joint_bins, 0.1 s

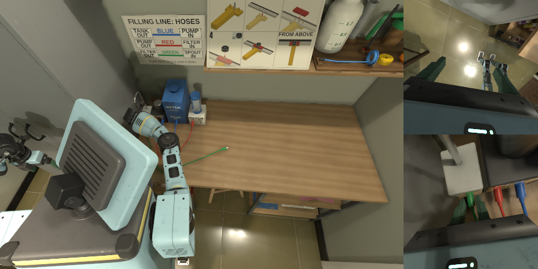R joints 101 -4 -87 45 -127 70 -115, 696 6 40, 48 -6 -88, -15 -99 -1, 24. L joints 116 83 -68 131 -73 108 -129, 328 371 237, 0 0 -100, 0 -100 0, 110. Torso joints 433. Base. Camera -55 -367 1030, 53 2 -85, -5 -100 -6

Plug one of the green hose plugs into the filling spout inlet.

128 128 128 128 128 128 128 72 128 128 128 128 128 128 128 255 128 128 128 128
